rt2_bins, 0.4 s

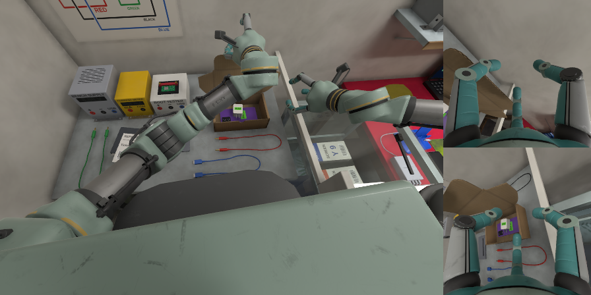R 492 -336 183, 79 22 -57, -47 -39 -79, 59, tips 0 -37 147, 33 19 146, -33 19 146. L 631 -171 301, 96 -8 -26, 26 -2 97, 64, tips 0 40 147, 34 -20 147, -35 -20 147. Base. Head -10 62. Camera 89 -15 649, 45 -8 -89, -17 -99 0

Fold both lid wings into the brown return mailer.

0 128 128 128 128 128 128 148 128 128 128 128 128 128 128 128 128 127 128 125 128 128 128 141 128 128 128 128 128 128 128 128 128 128 128 128 128 128
